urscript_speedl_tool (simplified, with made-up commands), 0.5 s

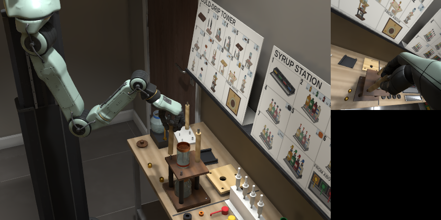R 11 1168 1707, 0 100 0, 100 0 -4, 12, tips 19 41 149, 31 72 150, 8 72 149, -13 51 67. Base. Camera 1520, -1 54 84, 100 1 0

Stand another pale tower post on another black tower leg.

speedl(in_tool([-0.002, -0.007, 0.018, -0.07, 0.03, 0.00]), a=5)
rq_move(254)
set_thumb([0.000, 0.000, 0.000])
set_index([0.000, 0.000, 0.000])
set_middle([0.000, 0.000, 0.000])
set_ring([0.000, 0.000, 0.000])
set_base([0.000, 0.000, 0.000])
